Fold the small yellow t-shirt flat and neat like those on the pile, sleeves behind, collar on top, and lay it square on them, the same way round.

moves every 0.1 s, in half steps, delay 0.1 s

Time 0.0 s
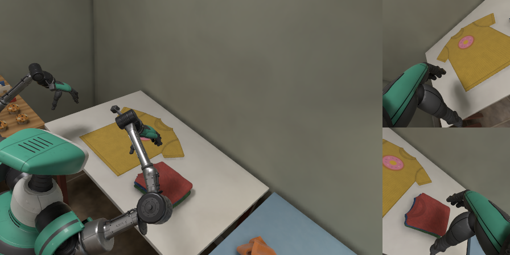C538 R490718484500600500570500571096t515488623i521606624m504606625r487607622l472604602e509700395 L387732553500600499429499429096t515512623i521394624m504394625r487393622l472396602e316740507

hold
B502503498
B507510494
B513519489
B520528483
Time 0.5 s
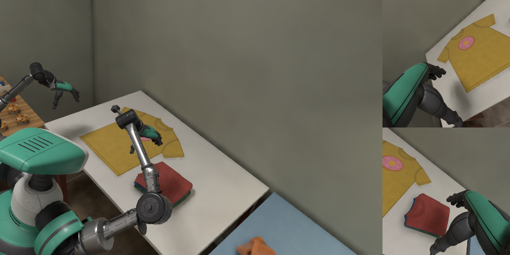C538 R490718485500600501571499570096t515488623i521606624m504606625r487607622l472604602e509700396 L388731555500600500429500430096t515512623i521394624m504394625r487393622l472396602e317740509

B526536478
B532543474
B535549471
B538552469
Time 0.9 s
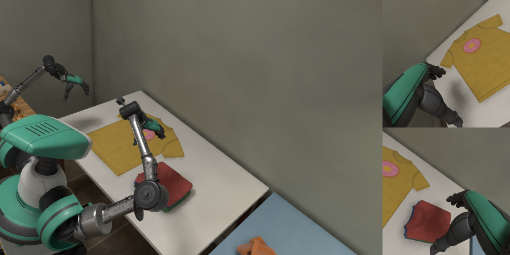C538 R493718499500600500576500565096t515488623i521606624m504606625r487607622l472604602e506700407 L395732576500600499424499435096t515512623i521394624m504394625r487393622l472396602e320740532

B539553468
B539553468
B538552468
B536549470
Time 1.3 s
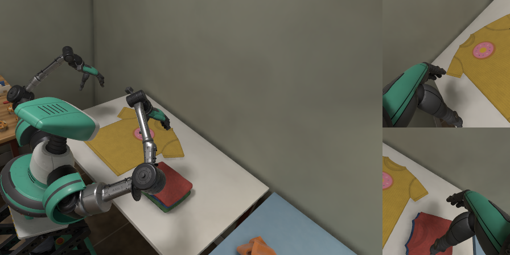C538 R497718518500600500582500558096t515488623i521606624m504606625r487607622l472604602e502700424 L408732603500600499418499443096t515512623i521394624m504394625r487393622l472396602e329740566

L500498498 B532544473
B527537478
R500498494 B521529482
B514520488
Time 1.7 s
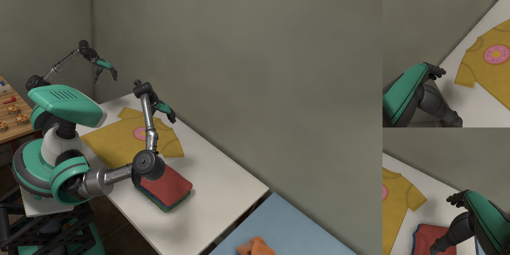C538 R503718532500600500586500551096t515488623i521606624m504606625r487607622l472604602e500700439 L420732624499600499414499449096t515512623i521394624m504394625r487393622l472396602e339740594

B507511493
hold
hold
hold
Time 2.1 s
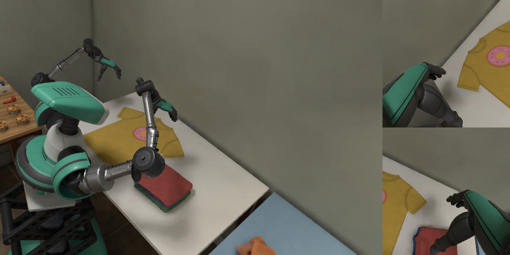C538 R504718534500600500587500550096t515488623i521606624m504606625r487607622l472604602e499700443 L423732628499600499413499451096t515512623i521394624m504394625r487393622l472396602e343740602

hold
hold
hold
hold
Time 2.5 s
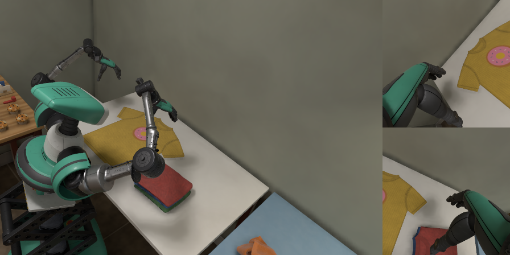C538 R504718534500600500587500550096t515488623i521606624m504606625r487607622l472604602e499700443 L423732628499600499413499450096t515512623i521394624m504394625r487393622l472396602e342740602

hold
hold
hold
L500502502498502500500
L500506504498504500500
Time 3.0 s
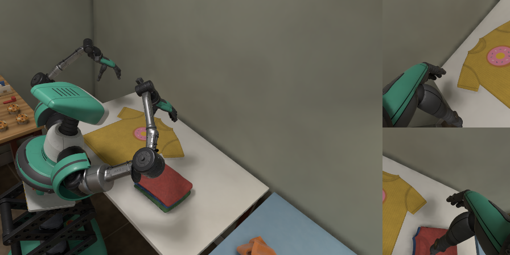C538 R504718534500600500587500550096t515488623i521606624m504606625r487607622l472604602e499700443 L423732628499600499413499450096t515512623i521394624m504394625r487393622l472396602e342740602

L500508506498504500500
L500508506498506500500e504508500
L502510508496508498500e508512502
L502514508496510498500e508514502
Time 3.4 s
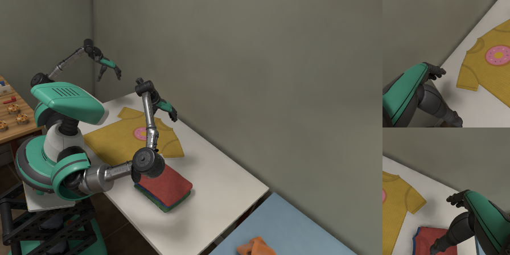C538 R504718534500600500587500550096t515488623i521606624m504606625r487607622l472604602e499700443 L423733629499600498412498453096t515512623i521394624m504394625r487393622l472396602e342741602

L504514508494510498500e506512502
L506518510494512498500e506512502
L508520510494514498500e510516504
L510522510494516498500e508512504
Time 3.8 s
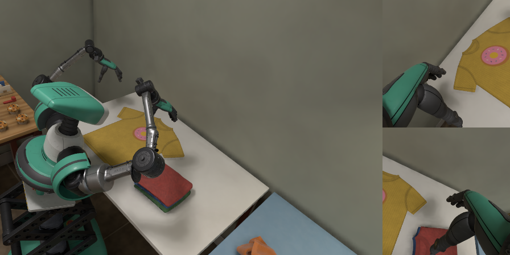C538 R504718534500600500587500550096t515488623i521606624m504606625r487607622l472604602e499700443 L424737630500600493408498461096t515512623i521394624m504394625r487393622l472396602e344744603

L512524510494516498500e510516504
L516526510494518496500e514518506
L520522508496520494500e514514506
L522526506496522494500e520518508
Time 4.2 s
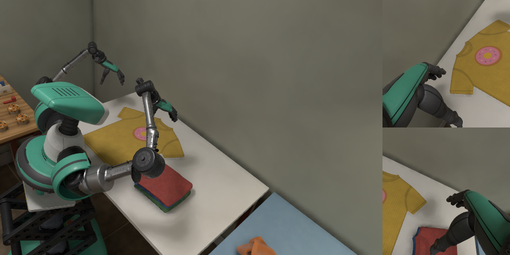C538 R504718534500600500587500550096t515488623i521606624m504606625r487607622l472604602e499700443 L427742632501599489404498473096t515512623i521394624m504394625r487393622l472396602e346747604

L528524504496522494500e524518510
L532524504496524494500e524514510
L534526502496524494500e528510512
L538522500498526494500e530510512
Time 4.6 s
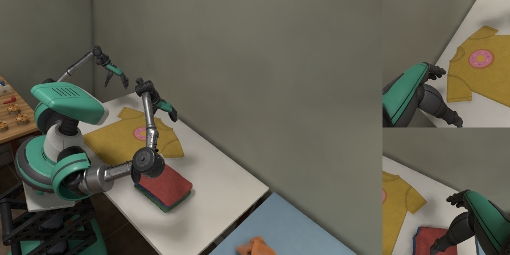C538 R504718534500600500587500550096t515488623i521606624m504606625r487607622l472604602e499700443 L433748633503599485400501490096t515512623i521394624m504394625r487393622l472396602e351750606

L542522498500526494500e532510512
L544520496500526492500e532506512
L546516494502526492500e534502512
L546514494504526494500e534498512
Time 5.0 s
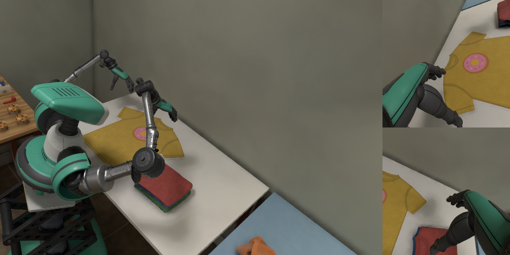C538 R504718534500600500587500550096t515488623i521606624m504606625r487607622l472604602e499700443 L442752632504598483401506510096t515512623i521394624m504394625r487393622l472396602e358751608

L546510494506526494500e534494512
L544510494506524494500e534490512
L542506496506524494500e530486510
L540504496508522494500e530482510
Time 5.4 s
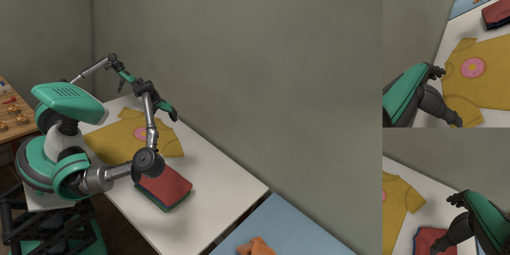C538 R504718534500600500587500550096t515488623i521606624m504606625r487607622l472604602e499700443 L452755631506599486405510529096t515512623i521394624m504394625r487393622l472396602e365750611

L538502496510522496500e528480508
L534498498510520496500e526476508
L530498500510518496500e522476506
L528498502512516498500e520478504
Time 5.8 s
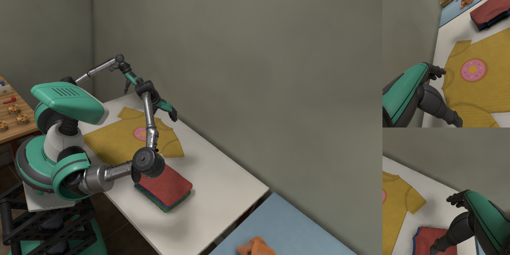C538 R504718534500600500587500550096t515488623i521606624m504606625r487607622l472604602e499700443 L461755630507599491412510545096t515512623i521394624m504394625r487393622l472396602e372746612

L524494504512514498500e518474504
L518494506512512498500e514474504
L516492508510512498500e512474502
L514492508510510498500e508476500
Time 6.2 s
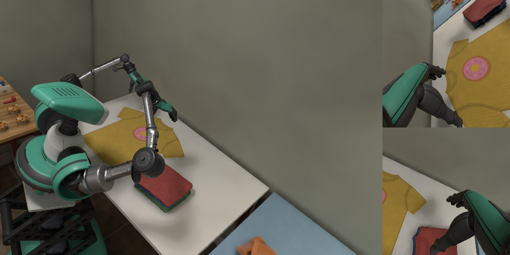C538 R504718534500600500587500550096t515488623i521606624m504606625r487607622l472604602e499700443 L466754631508600499417507556096t515512623i521394624m504394625r487393622l472396602e376741613

L510490508510508498500e506476500
L506492508510506500500e506482500
L504492508508506500500e506484500
L504494508506504500500e506488500
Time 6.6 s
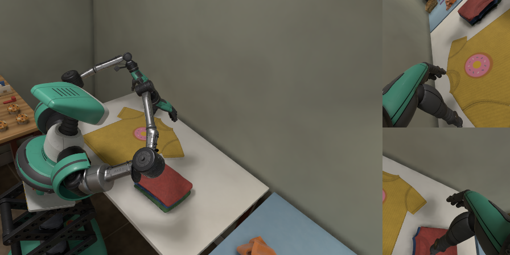C538 R504718534500600500587500550096t515488623i521606624m504606625r487607622l472604602e499700443 L468753633509599505421504561096t515512623i521394624m504394625r487393622l472396602e378736613

L504494508506504498500e504488500
L502496506e502490500
L500496504504502500500e502492500
hold
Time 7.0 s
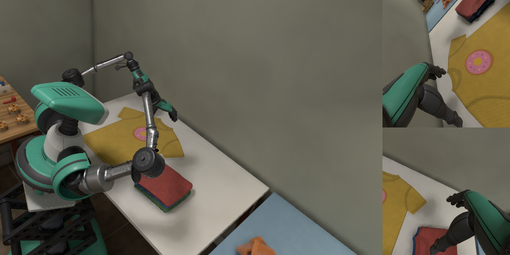C538 R504718534500600500587500550096t515488623i521606624m504606625r487607622l472604602e499700443 L469751635510599509423502564096t515512623i521394624m504394625r487393622l472396602e379733613

hold
hold
hold
R496504502500498502500
R490512508502496508500
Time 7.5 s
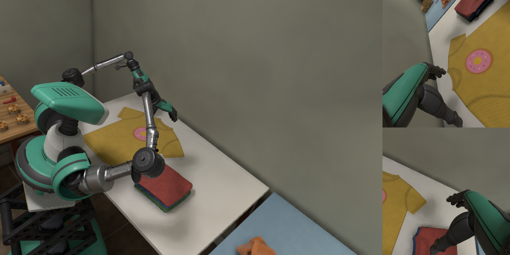C538 R504718534500600500587500550096t515488623i521606624m504606625r487607622l472604602e499700443 L469751635510599510423501564096t515512623i521394624m504394625r487393622l472396602e379733613

R480524516504494516500e504506502
R470534524506492524500e506510504
R458538528506492530500e508514506
R446544532508490538500e508516508
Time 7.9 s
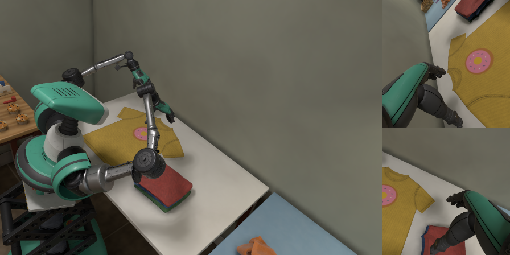C538 R500723538489599503584508554096t515488623i521606624m504606625r487607622l472604602e500701444 L469751635510599510423501564096t515512623i521394624m504394625r487393622l472396602e379733613

R434544537512490546500e510520506
R422540539515494556500e512524508
R410530539515496564500e512526510
R400516539515500572500e512528510
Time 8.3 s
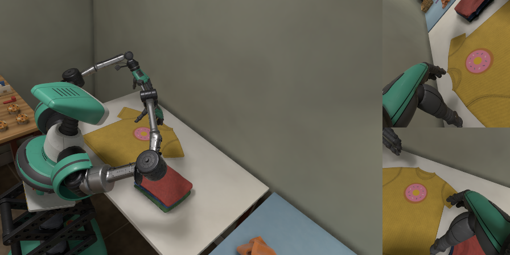C538 R485732546457590509574529560096t515488623i521606624m504606625r487607622l472604602e502706445 L469751635510599510423501564096t515512623i521394624m504394625r487393622l472396602e379733613

R396500539513506580500e512530512
R396480539511512588500e510526510
R404464539507518596500e510530512
R420448541503524602500e512534508
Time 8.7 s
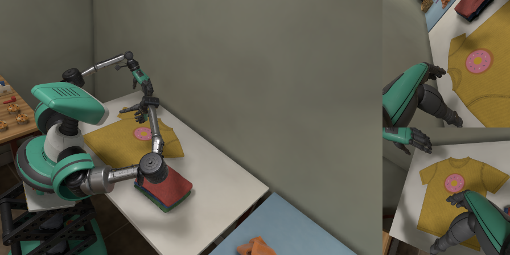C538 R462731555416552519551559563096t515488623i521606624m504606625r487607622l472604602e505711448 L469751635510599510423501564096t515512623i521394624m504394625r487393622l472396602e379733613

R444440545495530606500e512538508
R472436548487536610500e510538512
R500442554479540614500e510540508
R529458558471542618500e508538510
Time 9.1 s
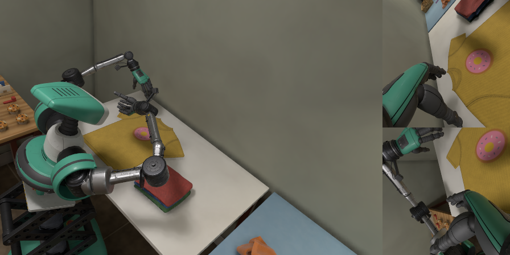C538 R449716566410482539507583555096t515488623i521606624m504606625r487607622l472604602e507718450 L469751635510599510423501564096t515512623i521394624m504394625r487393622l472396602e379733613

R555482562463546618500e508542508
R573516561455548616500e506544512
R581544555449546614500e504540512
R574568545443544611500
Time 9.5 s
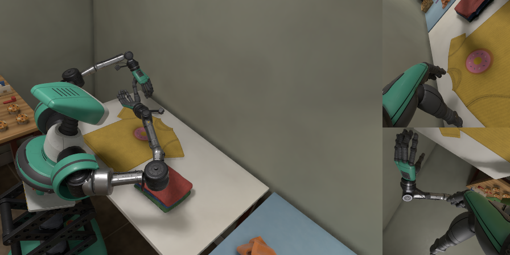C538 R462710580467439572451576542096t515488623i521606624m504606625r487607622l472604602e508727453 L469751635510599510423501564096t515512623i521394624m504394625r487393622l472396602e379733613

R556578531439540609500
R532574516439536605500
R504564502439532599500e498500514
R480556490441528593500e496496518
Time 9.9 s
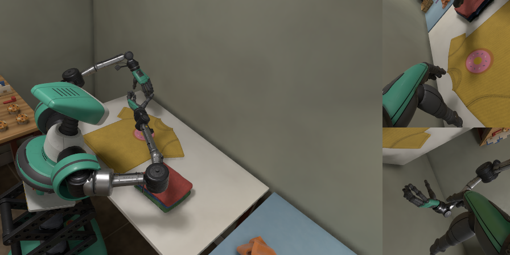C538 R477727588531475592415535539096t515488623i521606624m504606625r487607622l472604602e509731455 L470751635510599510423501564096t515512623i521394624m504394625r487393622l472396602e379733613

R462554476441524587500e496490516
R450552464441522581500e496488514
R440550455439520573500e494486518
R433544445439518563500
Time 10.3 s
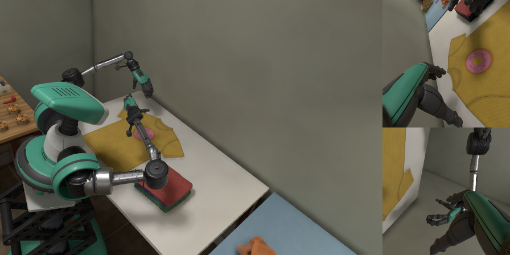C538 R471741583543540581413495549096t515488623i521606624m504606625r487607622l472604602e508730459 L469751635510599510423501564096t515512623i521394624m504394625r487393622l472396602e379733613

R431538437440518555500
R433534433442516549500
R437526431446514540500
R441518433450510532500
